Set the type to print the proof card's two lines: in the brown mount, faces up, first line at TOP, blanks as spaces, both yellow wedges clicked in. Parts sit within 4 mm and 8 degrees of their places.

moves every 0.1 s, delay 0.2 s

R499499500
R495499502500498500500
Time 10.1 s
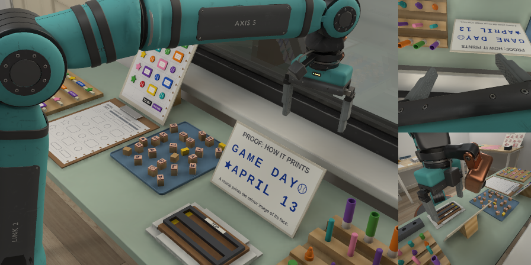C532 R562635481500600500415500553110

R489499505500494500500
R479499511500488500500
R469500517500482500500
R458502524500476500500
R449502530500470500500
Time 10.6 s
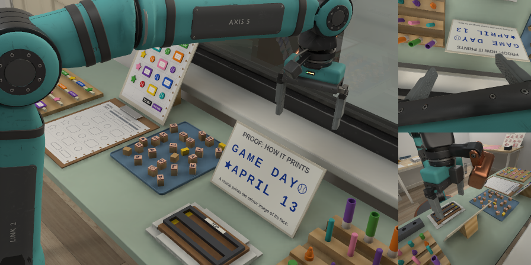C532 R558636484500600500411500545110

R443503533501466500500
R441503534501464500500
R440503534501464500500
R440503535500464500500
R440503535500464501500
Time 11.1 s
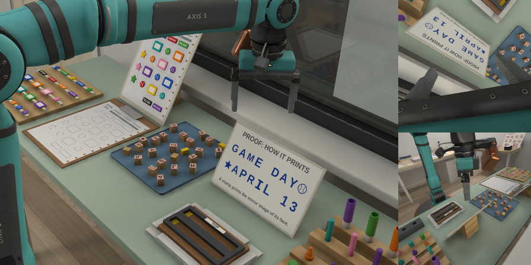C532 R535637497500600500400500498110

R440503535500464501500
R445503532501467501500
R452502527501472501500
R464501520501479501500
R476500513500486501500
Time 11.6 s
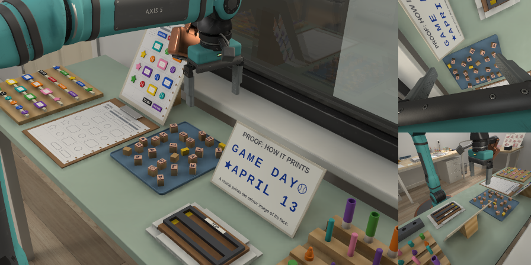C532 R509639513501600500416500446110

R486500507500492500500
hold
hold
hold
hold
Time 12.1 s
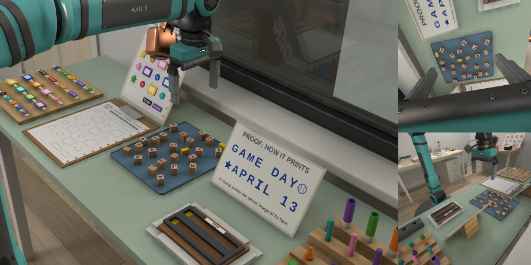C532 R501640518500600500427500432110

hold
hold
R499498499
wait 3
R499504503500504500460
R499510508500510500460
R498521516500519501460
R498530522500527500460
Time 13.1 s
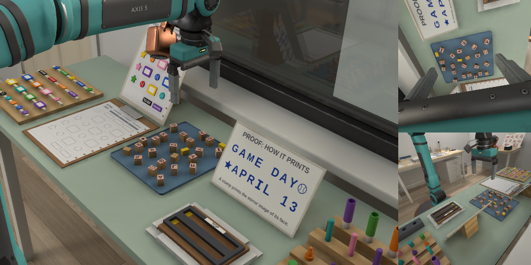C532 R501640518500600500426500433106

R498541530501536500460
R498548535501542500476
R497552538501546500500
R496553539500547500500
R496553539500548500500
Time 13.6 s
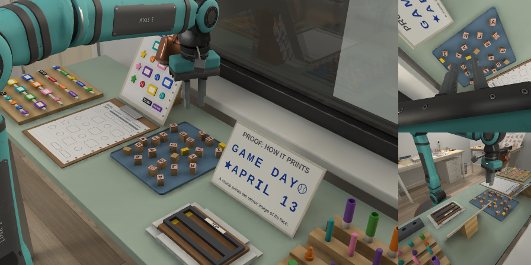C532 R500655529500600500404500472025

R497552538500547500500
R497546533501542500500
R497537528501534499500
R498525519501524499500
R499516512500515500500
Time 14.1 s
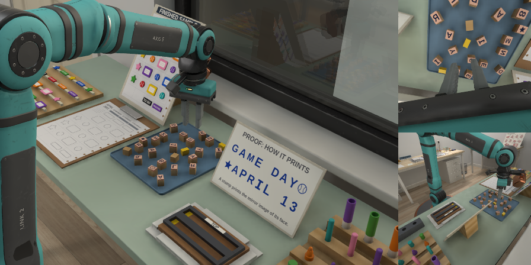C532 R499679546499600499409500543025

R499507506501508500500
R499502502
hold
hold
hold
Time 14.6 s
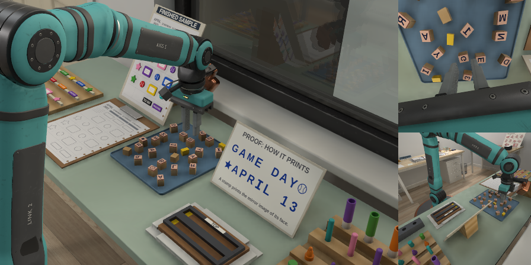C532 R498687552500600500423500563025

R500501498
R500504497500499500500
R500509498
R500513499
R500517499
R500517499
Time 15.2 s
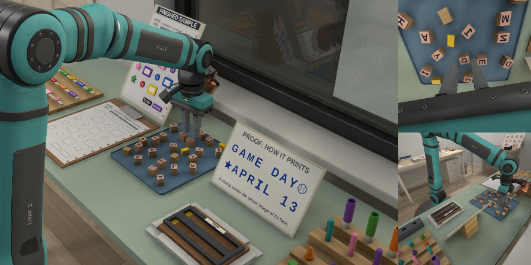C532 R499689551500600500422500563025

R500511499
hold
hold
R499499499500500500475
hold
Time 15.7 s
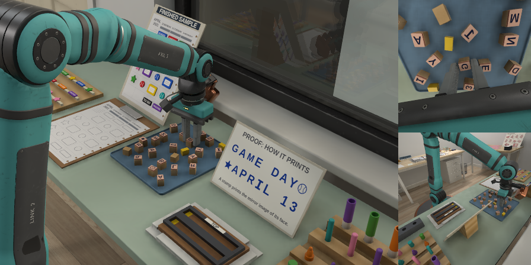C532 R499695551500600500422500563025

hold
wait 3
R499493500
R499486500
R500478499
R500474498500499500500
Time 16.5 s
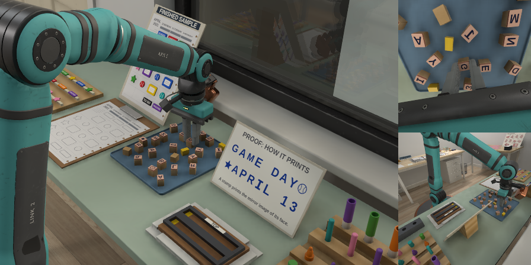C532 R499694551500600500422500563019

R500475492500494500500
R500478483500486500500
R500481469500477500500
R501483456500470500500
R503487441500465500500
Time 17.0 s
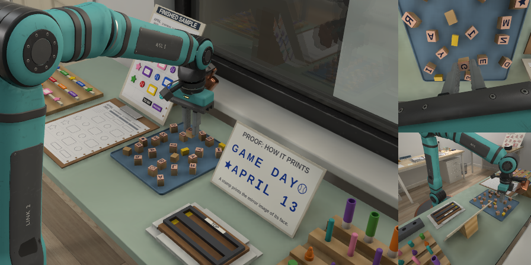C532 R499685550500600500419500559019

R505491431500463500500
R507494425500461499500
R509497424499461499500
R511498424499461499500
R513499425499461500500
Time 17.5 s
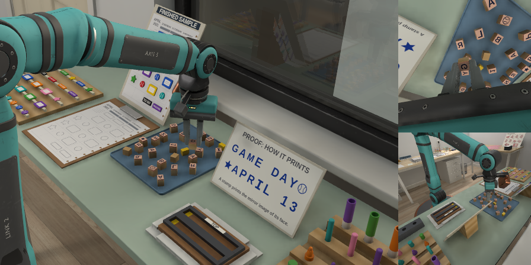C532 R500680527500600501401499514019

R515499425499462500500
R516499425499465500500
R518500425499472500500
R520500426499480500500
R522501426
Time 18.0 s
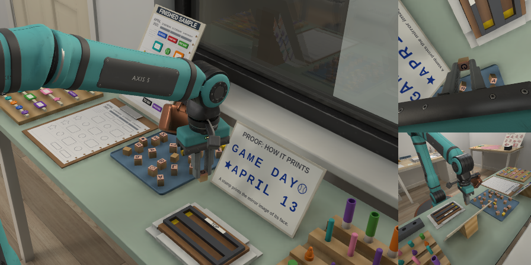C532 R506679490500600501414500450019

R523501428499496499500
R521501436
R519501447
R514502463
R510502476
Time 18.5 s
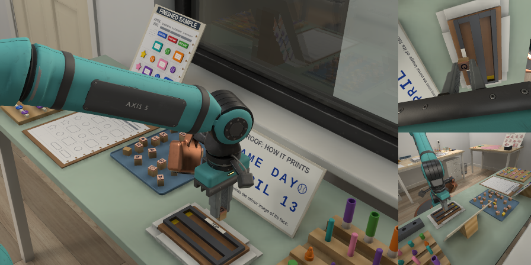C532 R516680458500600502424501435019

R505501488
hold
R500499498
hold
hold
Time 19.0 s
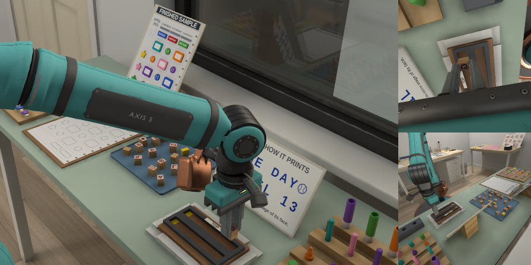C532 R520681447500600500424500435019

R500502501
R501506502
R501508503499499500500
R501508502
R500509501
R499511500
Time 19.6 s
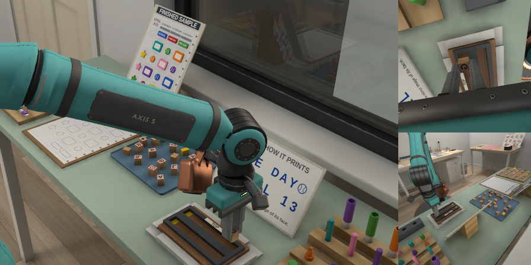C532 R520683448500600500424500435019

R499512500
R499511500
R500509499
R500507499
R500505498
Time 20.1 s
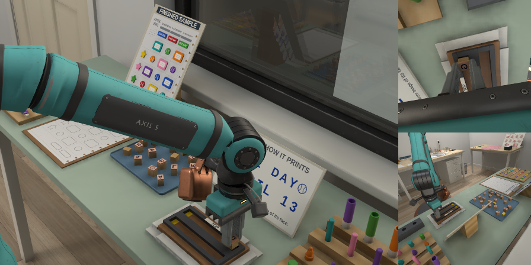C532 R521688448500600499425499434019

R500502498
hold
hold
hold
R499499500500500500510
R499499500500500500509
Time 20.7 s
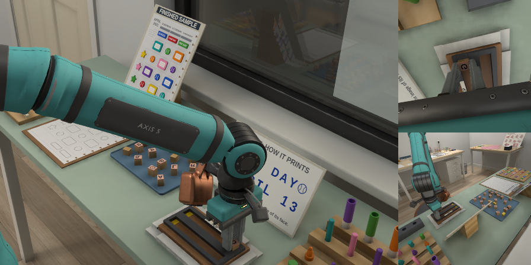C532 R521690448500600499425500434019

hold
hold
R499496499
R499490499
R498483502500502500500
R495479507500507500500
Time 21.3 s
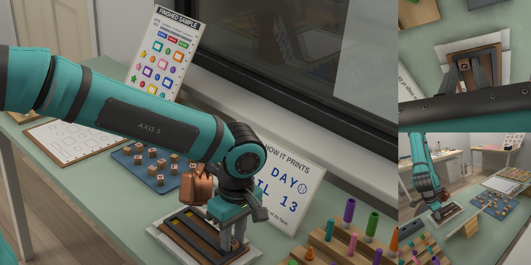C532 R521690448500600499424499434028

R489479515500515500500
R483481523501524499500
R477485533501533500500
R472489540500541500500
R469493546500547500500
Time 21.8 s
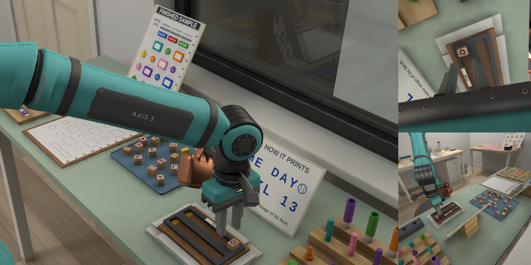C532 R518682452500600499415500447028

R466496548500549500500
R466498549501550500500
R466499549501550500500
R466500549501550500500
R466502549501550500500
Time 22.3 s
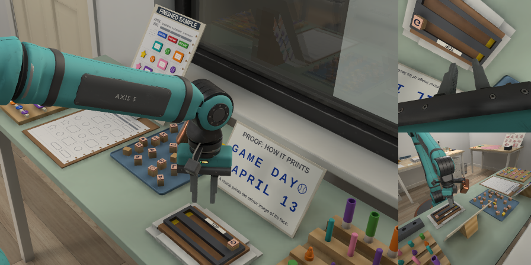C532 R506679470500600499400500507028

R466506549501550500500
R466510549501550500500
R468513545501546500500
R473515539501540500500
R479515530501531500500
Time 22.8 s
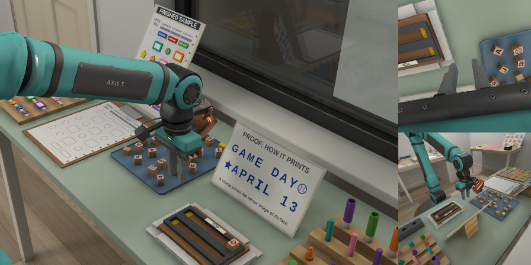C532 R491681492500600499434501576028

R485514520501521500500
R491510511500512500500
hold
hold
hold
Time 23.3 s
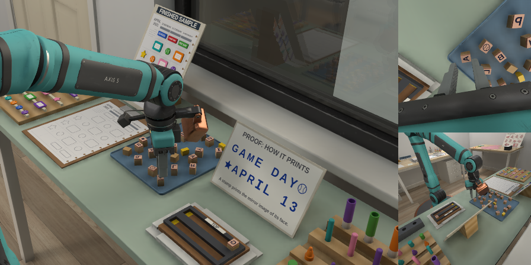C532 R481688507500600500482501598028

R500504500501501500500
R500510500
R500515500
R500516500
R499511499
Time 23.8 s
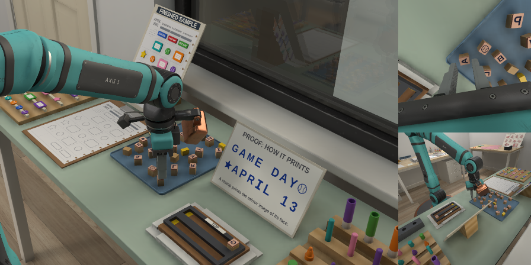C532 R481689508500600500484500599028

hold
R499500499
R500499500500500500472
R500499500
hold
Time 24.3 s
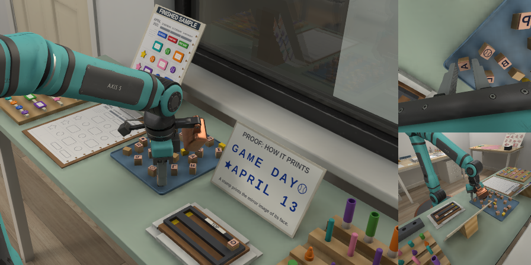C532 R481694508500600500484500599028

hold
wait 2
R499493499
R499486499
R499478499
R500476499
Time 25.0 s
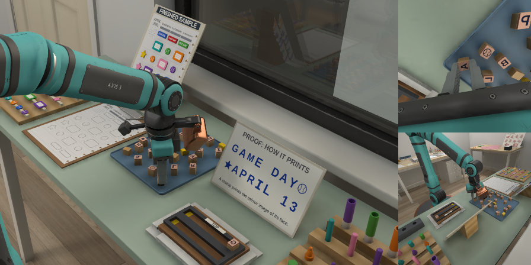C532 R481694508500600500484500599019

R503476495500495500500
R506478490500489500500
R512481481500480500500
R517484473500472500500
R522487464500463500500
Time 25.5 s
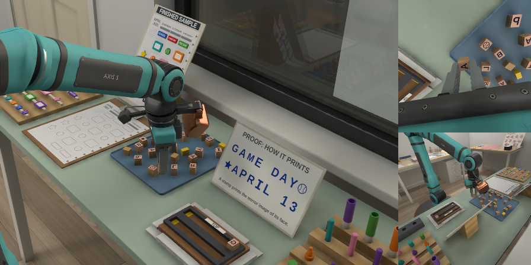C532 R482684506500600500476500597019

R526491458500456500500
R529495455500451500500
R530498454499450499500
R530499453499450499500
R529499453499450499500
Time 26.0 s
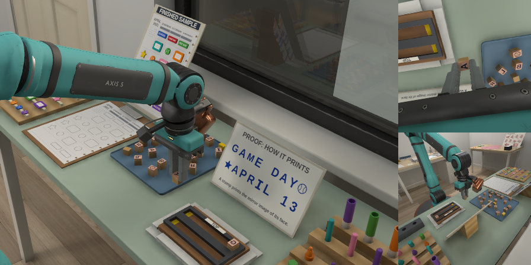C532 R493679489499600501423499564019

R529500453500450500500
R529501454500450500500
R530503454499450500500
R529505455499451499500
R526507459499456499500
